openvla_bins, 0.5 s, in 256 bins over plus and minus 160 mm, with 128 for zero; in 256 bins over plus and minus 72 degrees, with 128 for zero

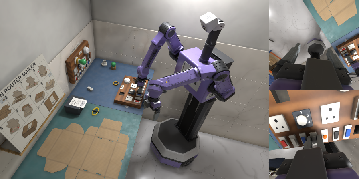R 47 9 1582, -7 72 69, 24 -66 71, 21. L 95 138 1150, -7 72 69, -48 -63 60, 94. Base. Camera 1162, 7 -72 -69

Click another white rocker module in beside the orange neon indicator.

127 138 138 128 127 128 0 128 128 128 128 128 128 255 128 128 128
